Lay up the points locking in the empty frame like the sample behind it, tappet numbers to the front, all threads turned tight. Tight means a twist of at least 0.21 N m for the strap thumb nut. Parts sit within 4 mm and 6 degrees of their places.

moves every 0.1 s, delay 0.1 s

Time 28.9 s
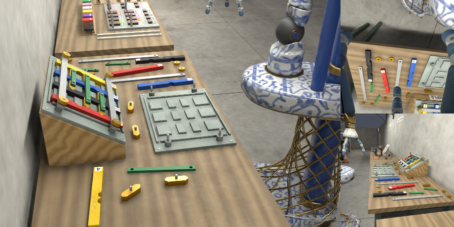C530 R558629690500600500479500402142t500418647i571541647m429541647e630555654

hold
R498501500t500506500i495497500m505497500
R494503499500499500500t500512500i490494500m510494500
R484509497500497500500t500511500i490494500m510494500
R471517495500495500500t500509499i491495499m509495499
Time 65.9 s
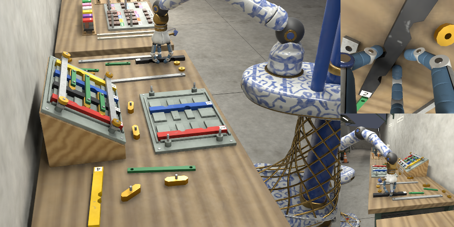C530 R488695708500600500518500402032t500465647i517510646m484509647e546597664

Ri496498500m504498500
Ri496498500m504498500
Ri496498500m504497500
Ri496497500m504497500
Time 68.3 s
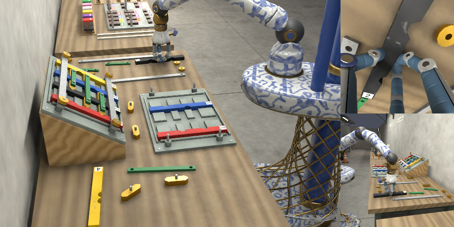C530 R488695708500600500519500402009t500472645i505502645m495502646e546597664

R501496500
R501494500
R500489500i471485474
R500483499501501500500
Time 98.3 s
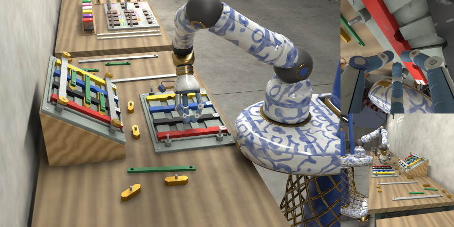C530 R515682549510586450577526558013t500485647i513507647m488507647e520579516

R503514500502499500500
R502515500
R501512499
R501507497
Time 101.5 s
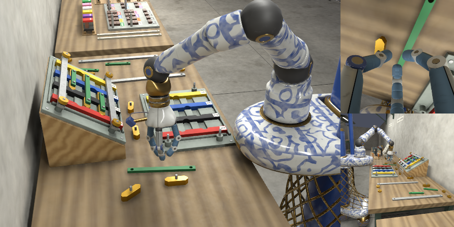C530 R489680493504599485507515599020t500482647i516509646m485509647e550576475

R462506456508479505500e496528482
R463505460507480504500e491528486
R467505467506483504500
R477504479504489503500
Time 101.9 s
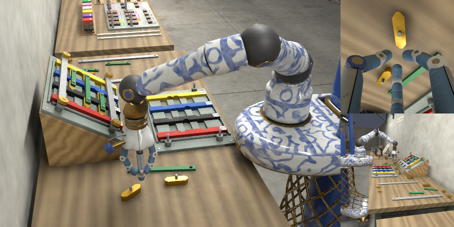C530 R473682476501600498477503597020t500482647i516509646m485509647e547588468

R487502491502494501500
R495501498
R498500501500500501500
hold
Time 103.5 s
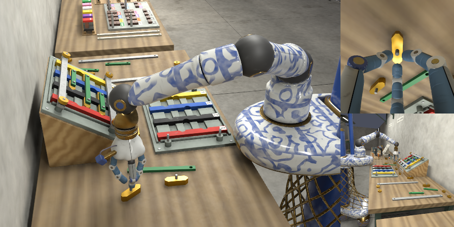C530 R470686474500600500471500596015t500485646i513508646m487507646e545592468

R500511500t500504499i496498498m505497498
R500508500t500498501i502501502m497502502
R500504500
Rt500498501
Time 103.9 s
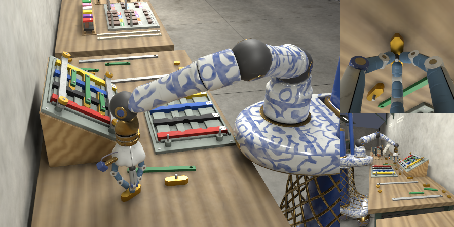C530 R470690474500600500470500595008t500487646i511506645m490505645e544594468

hold
R500501500t500504501i497498501m503498501
hold
Rt500505500i496498500m504498500
Rt500500499i495497500m505497500
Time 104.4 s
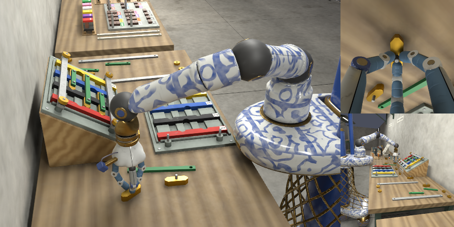C530 R470690474500600500470500595008t500488647i510506647m490506647e544594468

Ri500499500m505497500
Rt500505498i496498498m504498498
Rt500512495i490496494m509496494
Rt500516493i484492490m514493490
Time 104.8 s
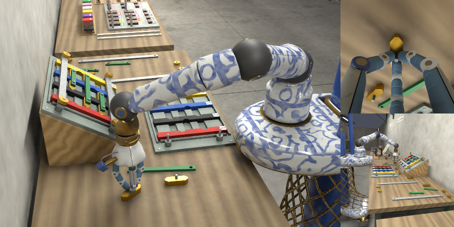C530 R470690474500600500470500595004t500488647i509505647m493504647e544594468

Rt500515492i484491489m515491489
Rt500514493
Rt500513493i485490490
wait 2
R501497501
R502491502
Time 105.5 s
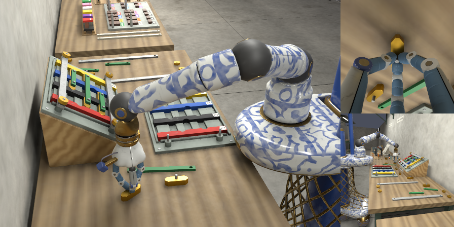C530 R470690474500600500470500595002t500490646i508505646m493504646e544594468

R507478508500497500500e509485502
R515468516499494500500e515474505
R524468527498490500500e518466509
R530476535498487499500
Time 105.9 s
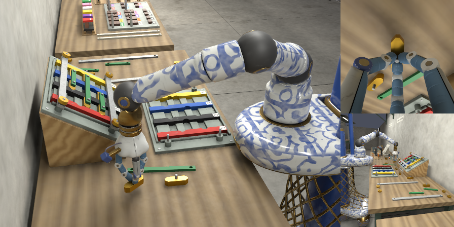C530 R474680479500600499464501593002t500490647i508505646m493504646e550583470

R531486540498486500500i485489489
R532494542498485500500
R531498544498485500500
R528499545498485500500
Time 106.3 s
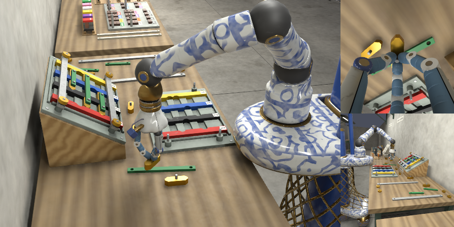C530 R488675496500600495446504584002t500490647i508505646m493504646e555569479

R526500546498485500500e497480525
R525501547498485500500e495483526
R524502548498485500500e492485529
R522502549498485501500e489487531
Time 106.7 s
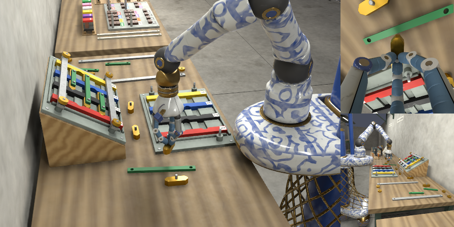C530 R500676516501600492428507569002t500490647i508505646m493504646e553561491

R519503550497485501500e486490532
R518503550498485501500
R516503551498486501500
R514503551498486502500
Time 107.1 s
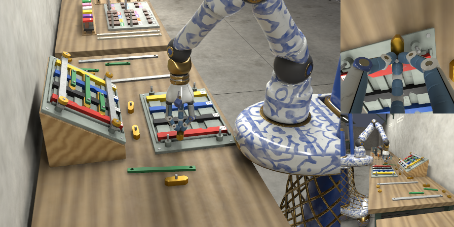C530 R509678537502599488415508551002t500490647i508505646m493504646e546557506

R512503547498487502500
R509502539498489501500i485488489m513490490
R506501526499493500500
R502500514500496500500
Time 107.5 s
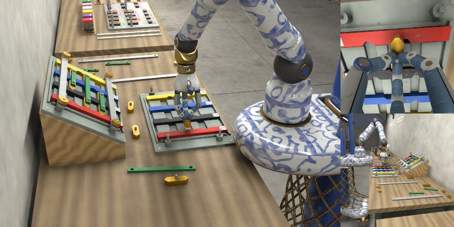C530 R514679555503599484407508535002t500490647i508505646m493504646e540558518

R501499505
Re499501497
R500499500501500500500
hold
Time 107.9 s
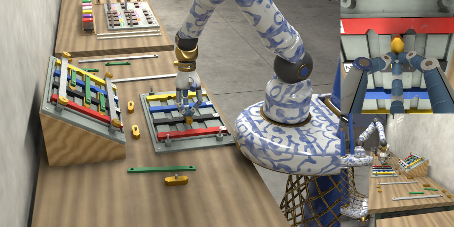C530 R514679558503599485406508533002t500490647i508505646m493504646e540558518

hold
R500500500
R500502500500500501500
R500504501500500502500
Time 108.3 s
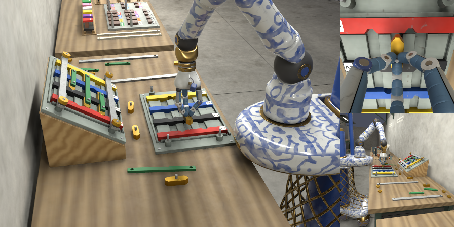C530 R514679558503599485406508533002t500490647i508505646m493504646e540558518

R501504501500500502500
R501504502
R500505501499499501500
R499504501
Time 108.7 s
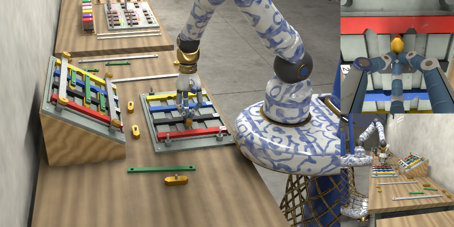C530 R514682558501599485406506533002t500490647i508505646m493504646e538559520

R500502502501500500500
R500500501504500501500
R500501499507500502500
R501502498509500502500
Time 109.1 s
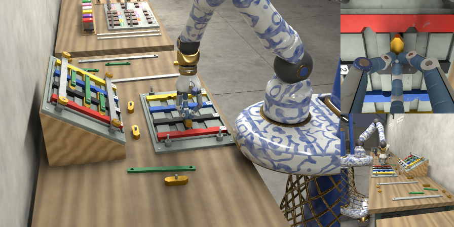C530 R514683558500599488405504532002t500490647i508504646m493504646e539558518

R501502497509500502500
R501503497507500501500
R501504498
R500504499
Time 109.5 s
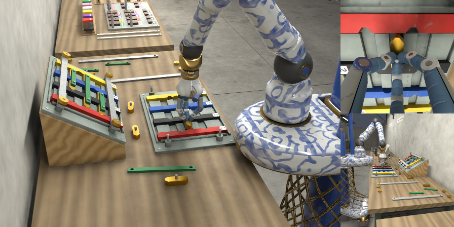C530 R515684558498600500405498532002t500490647i508504646m493504646e541558514

R500504500
R500504500
R500504500
R500503500
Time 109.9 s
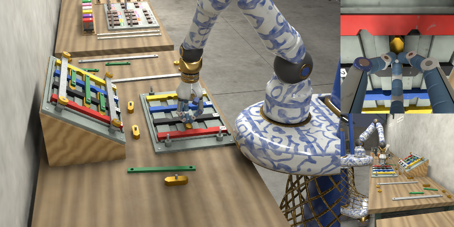C530 R514686558498600500405498532002t500490647i508504646m493504646e539559514

hold
hold
Rt501509495i490492493m509494494
R500501500t500502499i497498499m502498499
